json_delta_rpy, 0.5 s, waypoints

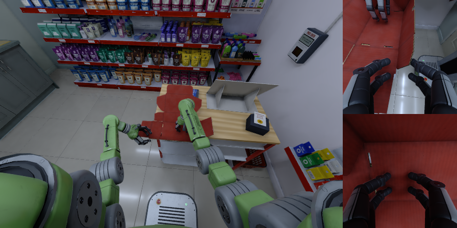R 565 -44 878, 0 0 -100, 0 100 0, 36, tips 19 -26 147, 18 26 147, -18 26 147, -18 -27 147. L 469 195 893, 6 -70 -71, -100 -8 0, 41, tips 19 28 146, 18 -28 147, -18 -28 146, -18 28 147. Base. Head 5 52. Camera 103 7 1630, 62 5 -78, 8 -100 0

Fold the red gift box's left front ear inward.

{"right": {"position": {"x": -1.5, "y": -1.5, "z": -11.6}, "rotation": {"roll": -0.2, "pitch": 0.5, "yaw": -0.2}, "grip": 0.33, "thumb": {"thumb_x": -1.0, "thumb_y": -1.1, "thumb_z": 0.0}, "index": {"index_x": 0.0, "index_y": 4.2, "index_z": 2.1}, "middle": {"middle_x": 0.0, "middle_y": 5.2, "middle_z": 1.2}, "ring": {"ring_x": 0.0, "ring_y": 0.2, "ring_z": 0.4}}, "left": {"position": {"x": 59.4, "y": -33.4, "z": 7.1}, "rotation": {"roll": 0.3, "pitch": 0.2, "yaw": -3.2}, "thumb": {"thumb_x": 0.0, "thumb_y": 0.0, "thumb_z": 0.1}, "index": {"index_x": 0.0, "index_y": 0.0, "index_z": -0.4}, "middle": {"middle_x": 0.0, "middle_y": -0.5, "middle_z": 0.0}, "ring": {"ring_x": 0.0, "ring_y": 1.1, "ring_z": -0.4}}}
